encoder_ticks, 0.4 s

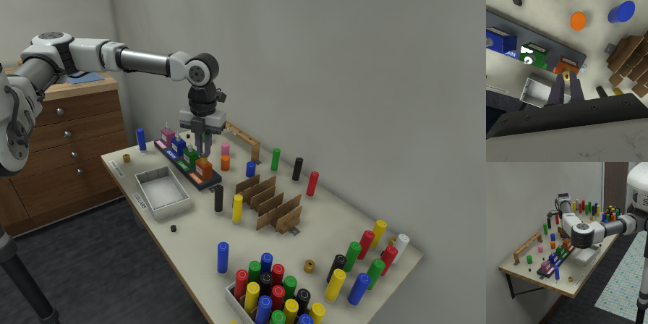R joints -80 96 87 119 84 90 91, 637 144 107, 0 0 -100, 76 -64 0, 12. Torso joints 649. Base. Camera 433 -481 521, 39 73 -56, 90 -43 7
1139,3138,3039,3406,2999,3069,3078,12,649,0,0,2048

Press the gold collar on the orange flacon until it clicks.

1140,3128,3058,3406,3017,3058,3078,12,649,0,0,2048
